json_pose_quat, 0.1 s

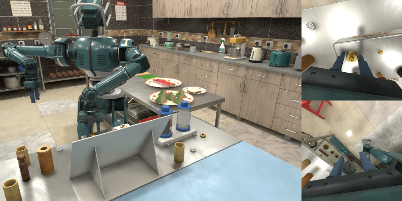R 302 -301 201, 0 0 -100, -99 -15 0, 47. L 512 112 106, 1 -1 -100, -29 96 -1, 41. Base. Camera 1472 484 648, -94 -8 -34, -9 100 0
{"right": {"position": [0.302, -0.301, 0.201], "rotation": [0.001, 0.757, -0.653, 0.002], "gripper": 0.047}, "left": {"position": [0.512, 0.112, 0.106], "rotation": [0.003, -0.145, 0.989, -0.003], "gripper": 0.041}, "base": [0.000, 0.000, 0.000]}

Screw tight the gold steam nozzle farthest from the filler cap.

{"right": {"position": [0.302, -0.301, 0.200]}, "left": {"position": [0.512, 0.111, 0.107], "rotation": [-0.001, -0.393, 0.920, -0.002]}}
